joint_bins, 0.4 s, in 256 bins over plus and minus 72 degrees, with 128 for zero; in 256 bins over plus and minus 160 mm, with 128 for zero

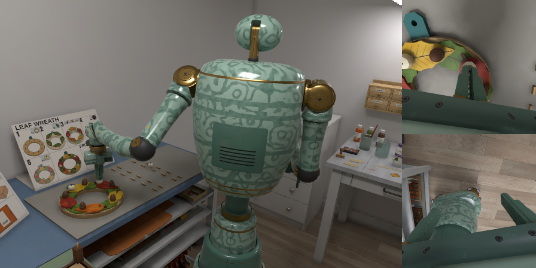R joints 5 4 -12 95 44 -118 52, 362 -196 789, 0 0 -100, 0 -100 0, 110. L joints -41 13 71 99 82 -112 19, -40 602 870, 0 0 -100, 69 -73 0, 4. Torso joints 427. Base. Camera -1131 -106 1530, 92 22 -33, 25 -97 6

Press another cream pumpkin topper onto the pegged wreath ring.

128 128 128 128 128 128 128 255 130 128 127 123 125 131 124 2 128 128 128 128
